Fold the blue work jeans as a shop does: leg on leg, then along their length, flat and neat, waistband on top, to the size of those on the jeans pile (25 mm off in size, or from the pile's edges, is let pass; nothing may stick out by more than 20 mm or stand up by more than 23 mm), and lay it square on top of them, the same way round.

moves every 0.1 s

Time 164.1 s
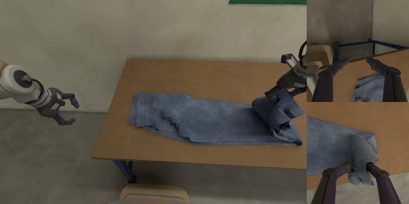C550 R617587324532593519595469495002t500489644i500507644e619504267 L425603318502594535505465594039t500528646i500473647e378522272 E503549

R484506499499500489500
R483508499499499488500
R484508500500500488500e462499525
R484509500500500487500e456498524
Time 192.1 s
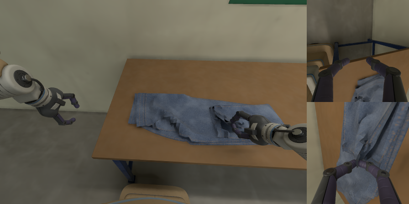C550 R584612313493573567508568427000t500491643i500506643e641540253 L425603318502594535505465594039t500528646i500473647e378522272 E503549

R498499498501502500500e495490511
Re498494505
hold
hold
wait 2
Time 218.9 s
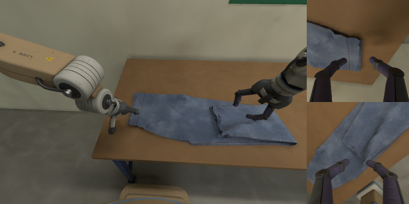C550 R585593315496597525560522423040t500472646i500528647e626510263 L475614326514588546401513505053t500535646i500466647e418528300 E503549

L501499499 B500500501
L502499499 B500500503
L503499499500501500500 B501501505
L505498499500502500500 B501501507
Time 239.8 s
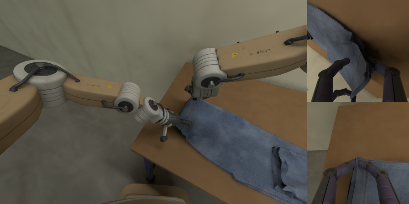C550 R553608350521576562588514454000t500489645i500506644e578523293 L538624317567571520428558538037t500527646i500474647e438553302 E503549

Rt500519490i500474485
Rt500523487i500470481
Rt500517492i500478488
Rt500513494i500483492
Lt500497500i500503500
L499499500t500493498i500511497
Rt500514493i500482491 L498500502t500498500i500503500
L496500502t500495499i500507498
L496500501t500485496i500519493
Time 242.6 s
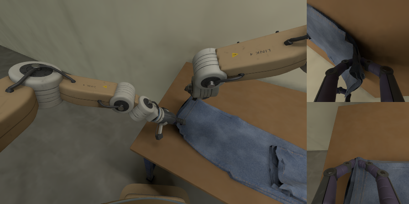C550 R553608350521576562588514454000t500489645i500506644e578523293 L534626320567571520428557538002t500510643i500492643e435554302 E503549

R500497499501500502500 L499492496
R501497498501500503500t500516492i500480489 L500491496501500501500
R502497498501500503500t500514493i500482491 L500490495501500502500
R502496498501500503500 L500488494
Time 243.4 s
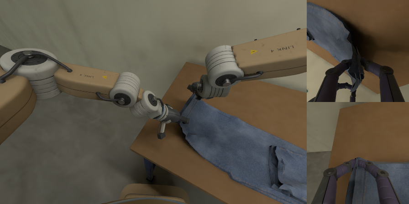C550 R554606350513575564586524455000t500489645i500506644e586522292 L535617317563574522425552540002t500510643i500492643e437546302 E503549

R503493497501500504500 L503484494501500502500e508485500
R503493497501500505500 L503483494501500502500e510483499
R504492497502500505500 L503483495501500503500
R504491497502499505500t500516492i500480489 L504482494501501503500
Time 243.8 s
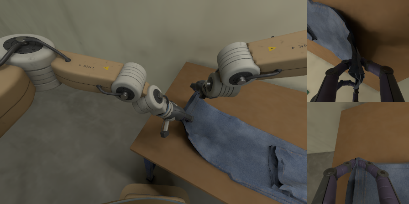C550 R556604349508575566584530455000t500489645i500506644e592521290 L536611315561576522423549541002t500510643i500492643e441539302 E503549

R504490497502499505500 L504481494501501503500
R505490497502500505500t500519490i500476486 L505481494501500503500
R506490496503500506500t500522488i500472483 L505481494501500503500
R506489496503500507500t500525485i500468478 L505481495501500503500
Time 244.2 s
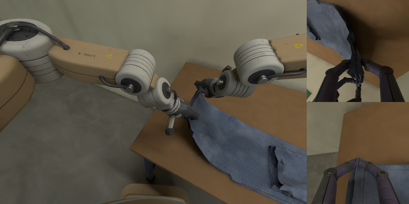C550 R558599348501573569581540457000t500490645i500505644e600519287 L539603313557579523421545542002t500510643i500492643e446533301 E503549

R506488496503499508500t500528483i500465475 L505480495501500503500
R506487495503499508500t500530480i500461470 L506480494501500503500
R506486495503500507500 L506481494501500502500
R506485496503500506500 L506481494501500502500
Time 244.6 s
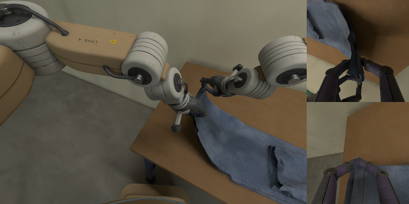C550 R560595346493570571577549459000t500490645i500505644e611519282 L542596311554581524420541542002t500510643i500492643e451526299 E503549

R506485496503499506500 L505482495501500503500
R507486495503499507500e523501483 L506482495
R507486495503500506500 L506483494501500502500
R506485496502500506500 L505483495502500502500
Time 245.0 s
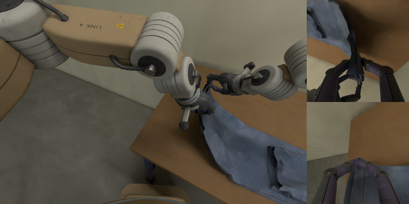C550 R564589345485565574571559462000t500490645i500505643e620519275 L545589309551582525418537543002t500510643i500492643e456521296 E503549

R506486496502499506500 L505484495502500502500
R506487496502499505500 L504486495
R505488496502500504500 L504487495500500501500
R504489497502500504500 L503487496501501501500
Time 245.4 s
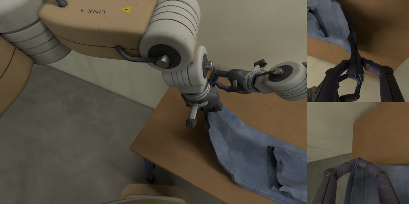C550 R566584343480562576567565464000t500490645i500505643e627521268 L547584308549583526417535543002t500510643i500492643e459517294 E503549

R503490497502500503500 L502489496501501501500
R501493498501500502500 L501493497t500473483
hold
hold
R499499500
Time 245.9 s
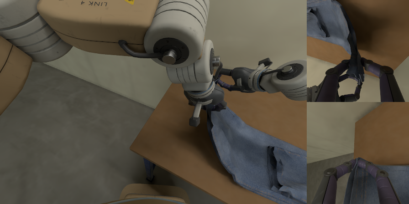C550 R567582343478561576565567465000t500490645i500505643e630522266 L548582308548584526417534544002t500510643i500492643e461515292 E503549

hold
hold
B499497500
B496492500
B493486500
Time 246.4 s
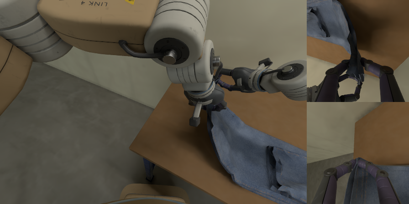C550 R568582343478561576565567465000t500490645i500505643e630522265 L549582308548584526417534544002t500510643i500492643e462515292 E503549

B490480500
B488474500
B485469500
B483464500
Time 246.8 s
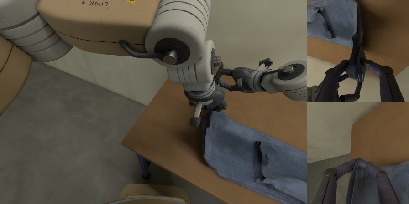C550 R568582343478561576565567465000t500490645i500505643e630522265 L549582307548584526417534544002t500510643i500492643e462515292 E503549

B481459500
B479456500
B477454500
L498498498500500500500 B476451500
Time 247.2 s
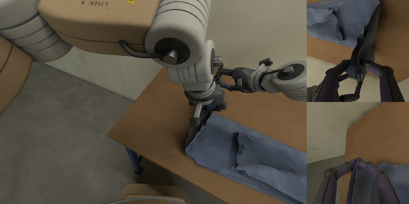C550 R568582343478561576565567465000t500490645i500505643e630522265 L548582308548584526417534544002t500510643i500492643e461515292 E503549

L498498498 B476449500
B475448500
B475448499
B475447499
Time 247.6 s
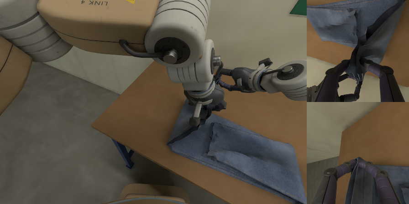C550 R567582343478561576565567465000t500490645i500505643e630522265 L548582308548584526417534544002t500510643i500492643e461515292 E503549

B475447500
B476450500
B476451500
B478455500
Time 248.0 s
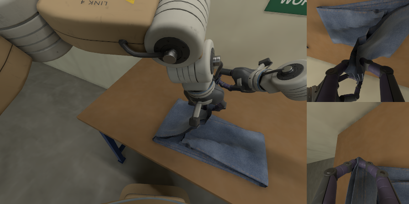C550 R567582343478561576565568465000t500490645i500505643e629522266 L548582308548584526417534544002t500510643i500492643e461515292 E503549

B479457500
B482462500
B484466500
B486471500
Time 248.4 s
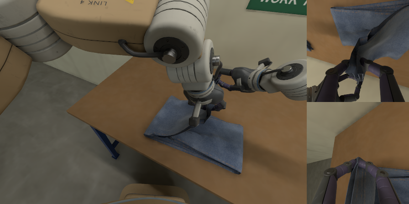C550 R567582343478561576565567465000t500490645i500505643e629522266 L548582308548584526417534544002t500510643i500492643e460515292 E503549

B489476500
B492483500
B494488500
B497494500
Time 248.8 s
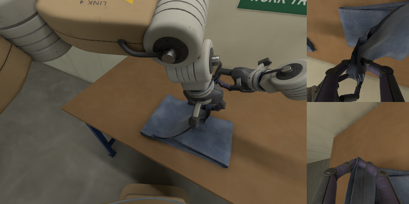C550 R567582343478561576565567465000t500490645i500505643e629522266 L548582308548584526417534544002t500510643i500492643e460515292 E503549

hold
hold
hold
hold
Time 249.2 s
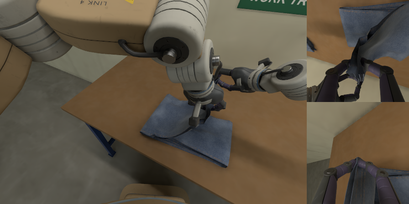C550 R567582343478561576565567465000t500490645i500505643e630522266 L548582308548584526417534544002t500510643i500492643e461515292 E503549

R500498498 L500499498
hold
L498498499
Rt500527483i500465475
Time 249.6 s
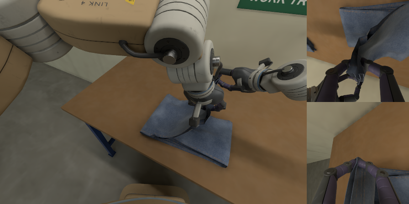C550 R567582343478561576565567465000t500490645i500505643e630522265 L548582308548584526417534544002t500510643i500492643e461515292 E503549

Rt500522488i500472482
Rt500516492i500479489
hold
Rt500515493i500481491
Rt500519490i500476486
R498498500t500522487i500472482
Rt500525485i500468478 L498498499 B499499500
R498499500t500528482i500464474 L497498499 B499498501
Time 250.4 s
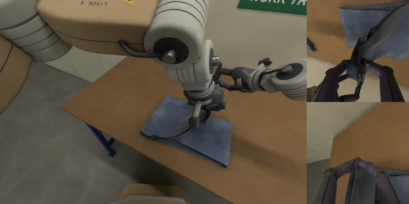C550 R567582343478561576565567465000t500490645i500505644e630521266 L548582308548584526417534544002t500510643i500492643e461515292 E503549

R498499499t500531480i500461470 L497498499 B499498501
R497498500t500528483i500465475 L497498500 B499497501
R496498501t500530480i500462470 L496498500 B498496501
R497498501t500526484i500467477 L496498500 B498496502
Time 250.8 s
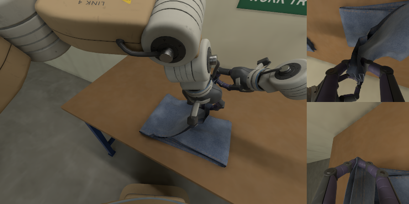C550 R566582343478561576565567465000t500490645i500505644e629521266 L547582308548584526417534544002t500510643i500492643e460515293 E503549

R496498500500501500500t500520489i500474484 L495498500 B497496502
R495498501t500515493i500480490 L494498501500501500500 B497495502
R495498502t500514494i500482492 L494498501 B497494502
R495499502 L494499502 B497493503
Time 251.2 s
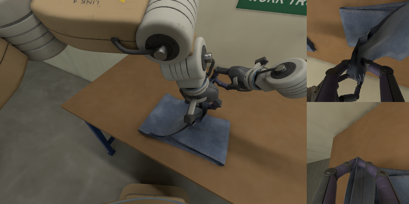C550 R565581344479561576565567464000t500489645i500505644e628521268 L546582309548584526417534545002t500510643i500492643e459515293 E503549

R495499502t500518491i500478488 L494499502 B496493503
R494498502501501500500t500522488i500473483 L494498502500501500500 B496493503
R494498502t500521489i500474485 L493498502 B496492503
R494498503500501500500t500515493i500482491 L492498503 B496491503
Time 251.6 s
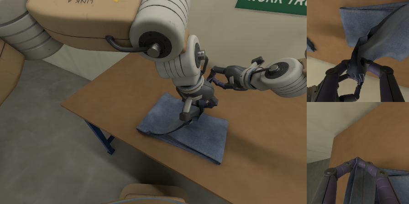C550 R563582346479560577565567464000t500489646i500505644e625520270 L543582311548584525418534545002t500510643i500492643e456516294 E503549

R494498503 L492498503501501500500 B495491504
R493498503500501500500 L492498503 B495491504
R492498503t500517492i500479489 L491498503500501500500 B495490504
R492498504500501500500t500516492i500480490 L491499503 B494489504
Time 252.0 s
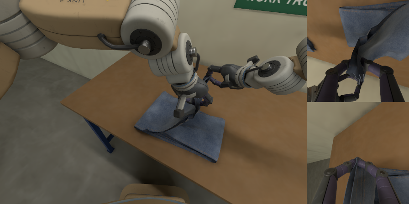C550 R560582347480561577564567463000t500489646i500505644e622519273 L540582313549584525418534546002t500510643i500492643e453516296 E503549

R493498504i500482491 L491499504500501500500 B494489504
R492498504500501500500t500519490i500477487 L490498504 B494489505
R491499505t500522488i500473483 L490498504500501500500 B494488505
R491499504501501499500t500525486i500469480 L490498505 B493488505
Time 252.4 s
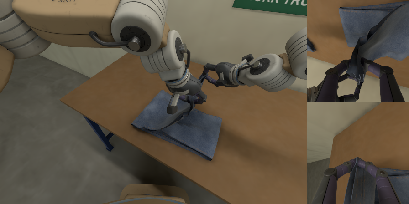C550 R557582350481561577564567462000t500489646i500505644e619518276 L537582315549584524419534547002t500510643i500492643e449516297 E503549

R492498504501502500500t500528483i500466475 L490498505500501500500 B493487505
R492498504t500527484i500466477 L489498504 B493487505
R491499505500501500500t500521489i500473484 L489498505500501500500 B493486505
R491498505t500516492i500480489 L490498505 B493487505
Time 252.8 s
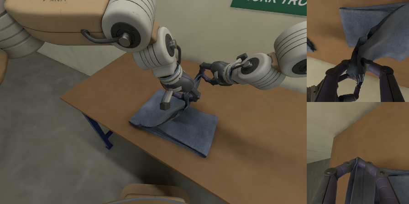C550 R554582352482561578563568461000t500490645i500505644e614518279 L533582318549584523419534548002t500510643i500492643e445517298 E503549

R490498506500501500500t500520490i500475486 L489498506500502500500 B493486506
R491498506500502500500t500523487i500471482 L489498505 B493486506
R491498506t500520489i500475485 L489498506 B492485506
R491498505500501500500t500517492i500479489 L489498506501501500500 B492485506
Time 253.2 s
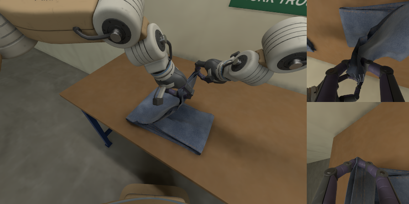C550 R551582354484561578562567460000t500489645i500505644e610518282 L529582321549584522420534550002t500510643i500492643e441517297 E503549

R490498505500501500500t500520489i500475485 L488498506 B492485506
R490499506500502500500t500523487i500471482 L488498506500501500500 B492485506
R491499506t500518491i500478488e485498507 L488498506500502500500 B492485506
R490498506501501500500t500517492i500479489 L489498506 B492485506
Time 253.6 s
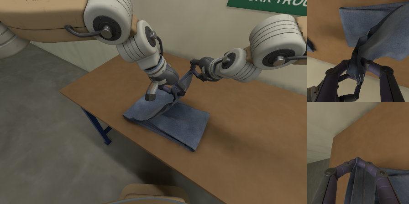C550 R547582358485561578561567459000t500489646i500505644e604517285 L524582325550584521421534552002t500510643i500492643e436518299 E503549

R490498506501501499500t500520489i500475485 L489498506500501500500 B492485506
R491498506t500523487i500471482 L489498507500501500500 B492485506
R491499507500502500500t500526484i500467477 L488498507500501499500 B492485506
R490499507t500529482i500464473 L488498507500501499500 B492484507
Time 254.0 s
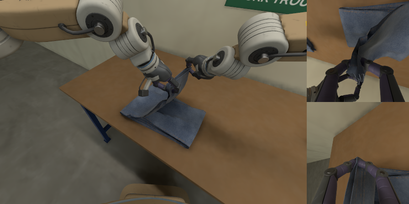C550 R543582361487561578561567458000t500490645i500505644e598517287 L520582328551584520422534553002t500510643i500492643e432519299 E503549

R491498506t500531479i500461469 L489498507500501500500e492498499 B492484507
R492498506500501500500 L489499507500502500500 B492484506
R492498506500502500500 L489498507 B492485506
R491499507t500531480 L489498507501501500500 B492485506
